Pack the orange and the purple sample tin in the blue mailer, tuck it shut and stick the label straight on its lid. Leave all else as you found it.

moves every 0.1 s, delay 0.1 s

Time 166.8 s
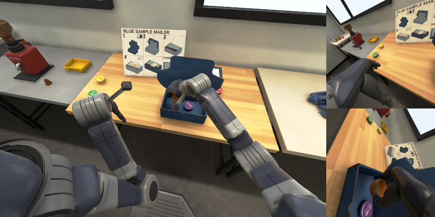C552 R515630370522593529425497566049t514515624i522579625m504579625r488573622l473576609e571611284 L449611334516596523567506426096t515512623i521394624m504394625r487393622l472396602e481627264

Rt502520497
hold
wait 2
R501500499
hold
hold
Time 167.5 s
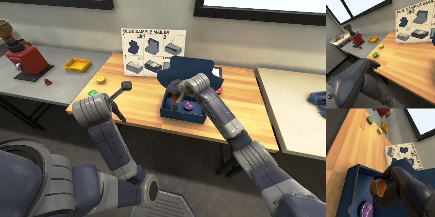C552 R514630370522593529425497566049t515515624i522579625m504579625r488573622l473576609e570610285 L449611334516596523567506426096t515512623i521394624m504394625r487393622l472396602e481627265

hold
R501509500 L508496504501502501500t500496501i500505501m500505500r500505500l500503502
R501520501 L517492510502505502500
R502530502 L527488516503508502500t500496501i500506501m500505500r500505500l500503502
R502535503 L534484521503510503500t500494500i500505500m500505500r500505500l500504502
